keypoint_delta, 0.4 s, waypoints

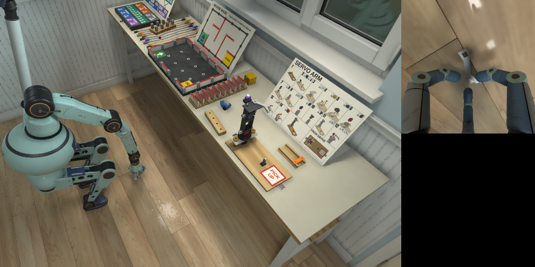R -432 1712 1097, -5 100 -3, 89 3 -46, 31, tips 0 -24 133, 21 12 132, -20 12 133. Base. Camera 1734, 1 75 66, 100 -2 0

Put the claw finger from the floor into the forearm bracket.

R494522498515502504507499508t500500500i500500500m500500500 B500500500
